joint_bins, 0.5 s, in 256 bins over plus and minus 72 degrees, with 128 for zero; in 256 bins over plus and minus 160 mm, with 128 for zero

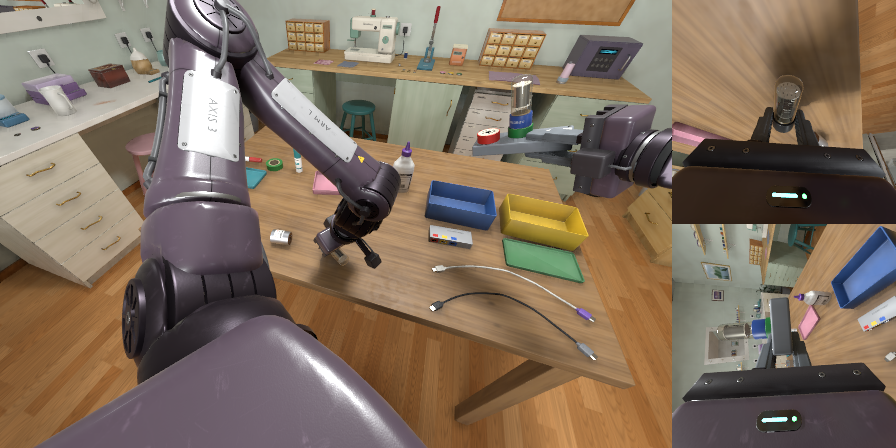R joints 91 14 -72 72 -39 16 157, 610 195 332, 20 93 -32, 13 -35 -93, 20. L joints -34 129 11 130 -70 -10 -120, 345 423 35, 3 46 -89, -100 -1 -4, 31. Torso joints 611. Camera 106 68 545, 41 57 -71, 81 -59 0

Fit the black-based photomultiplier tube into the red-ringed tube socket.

128 128 128 127 128 128 128 0 193 108 101 130 132 148 115 0 128
